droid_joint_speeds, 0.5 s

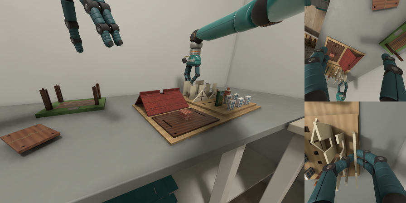R joints 46 101 -25 59 102 -86 -4, 433 -694 109, 3 -2 -100, 95 -31 4, 0, tips 0 -8 145, 12 8 146, -12 8 146. L joints 142 29 -84 85 -65 73 95, 441 -160 238, 4 -25 -97, 99 17 0, 126, tips 0 75 145, 12 -74 147, -12 -74 147. Torso joints 376. Base. Head -46 18. Camera 159 -67 182, 66 -68 -31, -72 -70 0

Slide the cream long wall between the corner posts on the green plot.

[0.31, 0.06, 0.11, 0.36, -0.12, -0.33, 0.79, 1.00, 0.000, 0.000, 0.000, 0.000, 0.000, 0.000, 0.000, 0.000, 0.000, 0.00, 0.00, 0.00, 0.00, 0.00, 0.00, 0.00, 0.00, 0.000, 0.000, 0.000, 0.000, 0.000, 0.000, 0.000, 0.000, 0.000, 0.000, 0.000, 0.000, 0.000, 0.00, 0.00]
